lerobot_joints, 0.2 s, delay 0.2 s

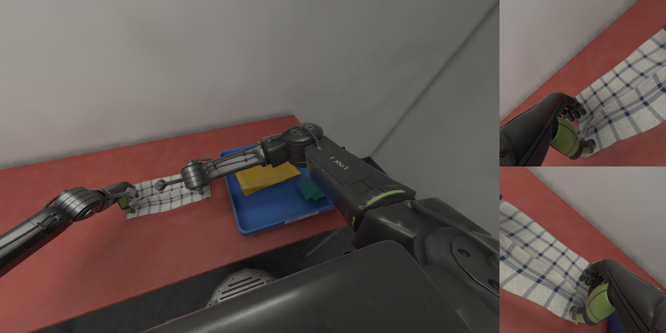R joints 74 7 -103 87 36 -74 94, 498 58 33, 0 1 -100, 100 1 0, 50, tips 15 14 125, 21 79 125, 4 79 125, -12 79 121, -27 82 109. L joints 46 62 -67 106 37 -55 54, 495 303 33, -1 1 -100, -100 -1 1, 50, tips 15 -14 125, 21 -79 126, 4 -79 125, -12 -80 122, -27 -82 109. Torso joints 465. Base. Camera 96 -20 607, 59 -19 -78, -30 -96 0
{"right_j1.pos": 74.1, "right_j2.pos": 7.2, "right_j3.pos": -102.9, "right_j4.pos": 87.4, "right_j5.pos": 36.0, "right_j6.pos": -73.5, "right_j7.pos": 94.3, "right_grip.pos": 52, "right_thumb_x.pos": 14.9, "right_thumb_y.pos": 13.8, "right_thumb_z.pos": 124.7, "right_index_x.pos": 21.3, "right_index_y.pos": 79.1, "right_index_z.pos": 125.1, "right_middle_x.pos": 3.5, "right_middle_y.pos": 79.1, "right_middle_z.pos": 125.1, "right_ring_x.pos": -12.3, "right_ring_y.pos": 79.5, "right_ring_z.pos": 121.3, "right_little_x.pos": -27.5, "right_little_y.pos": 81.5, "right_little_z.pos": 109.4, "left_j1.pos": 45.9, "left_j2.pos": 61.8, "left_j3.pos": -66.8, "left_j4.pos": 105.6, "left_j5.pos": 36.7, "left_j6.pos": -55.1, "left_j7.pos": 53.9, "left_grip.pos": 52, "left_thumb_x.pos": 14.9, "left_thumb_y.pos": -14.3, "left_thumb_z.pos": 124.5, "left_index_x.pos": 21.2, "left_index_y.pos": -78.9, "left_index_z.pos": 125.6, "left_middle_x.pos": 3.8, "left_middle_y.pos": -79.4, "left_middle_z.pos": 125.0, "left_ring_x.pos": -12.4, "left_ring_y.pos": -79.6, "left_ring_z.pos": 121.7, "left_little_x.pos": -27.4, "left_little_y.pos": -82.2, "left_little_z.pos": 108.9, "t1.pos": 464.5, "forward.pos": 0.0, "left.pos": 0.0, "turn_left.pos": 0.0}

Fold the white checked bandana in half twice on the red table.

{"right_j1.pos": 75.4, "right_j2.pos": 7.7, "right_j3.pos": -101.7, "right_j4.pos": 89.8, "right_j5.pos": 37.6, "right_j6.pos": -75.9, "right_j7.pos": 93.8, "right_grip.pos": 52, "right_thumb_x.pos": 15.0, "right_thumb_y.pos": 14.1, "right_thumb_z.pos": 124.3, "right_index_x.pos": 21.2, "right_index_y.pos": 79.2, "right_index_z.pos": 125.1, "right_middle_x.pos": 3.6, "right_middle_y.pos": 79.2, "right_middle_z.pos": 125.0, "right_ring_x.pos": -13.0, "right_ring_y.pos": 80.4, "right_ring_z.pos": 122.2, "right_little_x.pos": -27.4, "right_little_y.pos": 81.7, "right_little_z.pos": 109.4, "left_j1.pos": 46.6, "left_j2.pos": 63.4, "left_j3.pos": -66.0, "left_j4.pos": 108.3, "left_j5.pos": 38.1, "left_j6.pos": -57.0, "left_j7.pos": 53.9, "left_grip.pos": 52, "left_thumb_x.pos": 14.7, "left_thumb_y.pos": -14.1, "left_thumb_z.pos": 124.0, "left_index_x.pos": 21.3, "left_index_y.pos": -78.4, "left_index_z.pos": 125.4, "left_middle_x.pos": 3.8, "left_middle_y.pos": -78.7, "left_middle_z.pos": 125.4, "left_ring_x.pos": -12.4, "left_ring_y.pos": -79.7, "left_ring_z.pos": 121.7, "left_little_x.pos": -27.4, "left_little_y.pos": -82.3, "left_little_z.pos": 108.9, "t1.pos": 464.5, "forward.pos": 0.1, "left.pos": 0.0, "turn_left.pos": 0.0}
